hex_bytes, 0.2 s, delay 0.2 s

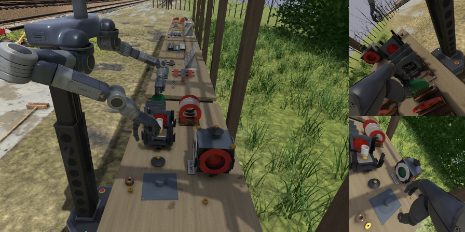R -97 540 786, 0 100 -1, 88 1 48, 58, tips 15 10 124, 24 83 125, 6 83 125, -10 40 66, -21 39 59. L -98 694 1574, 0 100 -3, 2 3 100, 1, tips 15 -37 123, 23 -53 125, 6 -53 126, -10 -41 57, -21 -40 52. Base. Camera 841, 2 48 87, 100 -5 0

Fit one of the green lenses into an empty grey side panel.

80080080080080080067780080080080080080080080080080080080080080080080263D6BF800800800FFF800800800800800800800800800800800800800800800800800800
